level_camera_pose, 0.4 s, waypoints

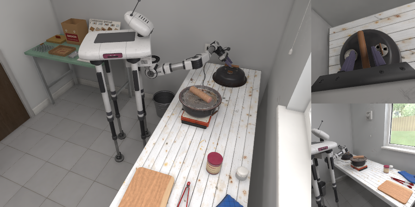R 638 969 1755, 66 70 -27, -40 3 -91, 46. Base. Camera 1118, -3 62 78, 100 4 0
R659742689566570473460503409046 B500500500

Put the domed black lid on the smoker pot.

R664747687566570473460503409005
